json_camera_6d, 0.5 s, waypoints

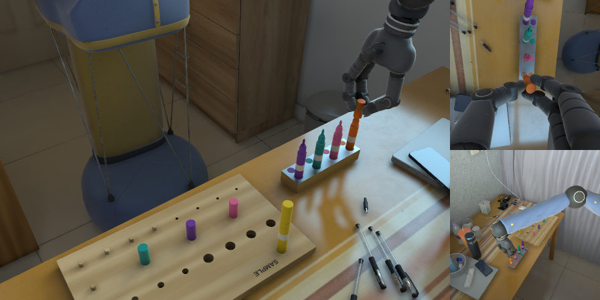R 307 -97 949, -16 75 64, -56 -60 57, 0, tips 0 -10 175, 15 18 178, -15 4 174. Base. Camera 686, 0 -77 -64
{"arm": {"position": [0.307, -0.097, 0.949], "rotation": [-0.812, 0.269, -0.517, -0.561, -0.602, 0.568], "gripper": 0.000, "thumb": [0.000, -0.010, 0.175], "index": [0.015, 0.018, 0.178], "middle": [-0.015, 0.004, 0.174]}, "base": [0.000, 0.000, 0.000]}

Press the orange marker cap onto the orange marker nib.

{"arm": {"position": [0.306, -0.081, 0.961], "rotation": [-0.812, 0.270, -0.517, -0.561, -0.602, 0.568], "gripper": 0.000, "thumb": [0.000, -0.003, 0.171], "index": [0.015, -0.001, 0.170], "middle": [-0.015, 0.014, 0.178]}, "base": [0.000, 0.000, 0.000]}
